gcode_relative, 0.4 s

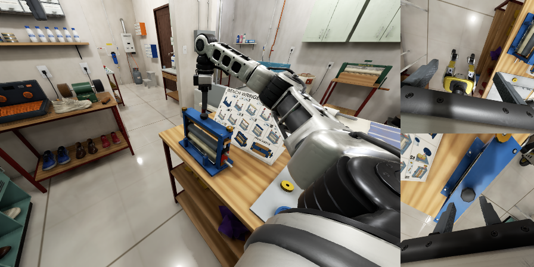R 510 -419 281, 0 0 -100, -74 68 0, 48. L 403 16 531, 0 0 -100, 0 -100 0, 110. Base. Head -40 34. Camera 108 -57 497, 63 -53 -56, -64 -77 0

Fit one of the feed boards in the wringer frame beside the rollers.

T1 G91 G1 X1.4 Y0.2 Z-0.7
